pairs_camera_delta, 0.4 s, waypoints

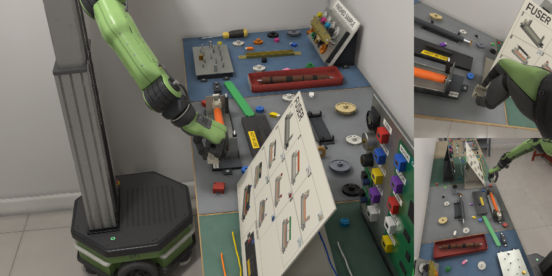R 17 44 1358, 8 77 64, 98 5 -18, 13, tips 15 26 124, 15 64 125, 7 45 63, -10 43 56. Base. Camera 843, -6 -84 -53

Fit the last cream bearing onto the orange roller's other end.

position x=-3 y=-24 z=-12 rotation rx=-0.4 ry=+0.3 rz=+0.0 grip=-13 thumb thumb_x=+1 thumb_y=+14 thumb_z=-4 index index_x=+2 index_y=-13 index_z=-4 middle middle_x=+0 middle_y=+0 middle_z=+0 ring ring_x=+0 ring_y=+0 ring_z=+0 | base forward=+0 left=+0 turn_left=+0.0
